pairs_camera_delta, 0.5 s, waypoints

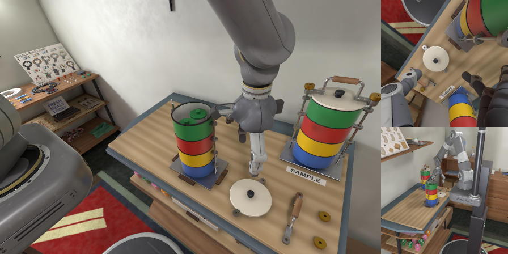R 159 63 505, 10 78 62, -2 -62 78, 96, tips 0 -66 176, 30 124 157, 0 53 178, -30 125 157. Base. Camera 582, -11 -78 -62

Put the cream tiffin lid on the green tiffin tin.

position x=+25 y=+117 z=+46 rotation rx=-0.9 ry=-4.0 rz=-3.8 grip=-39 thumb thumb_x=+0 thumb_y=+17 thumb_z=+0 index index_x=+0 index_y=+0 index_z=+0 middle middle_x=+0 middle_y=-24 middle_z=-18 ring ring_x=+0 ring_y=+0 ring_z=+0 | base forward=+0 left=+0 turn_left=+0.0
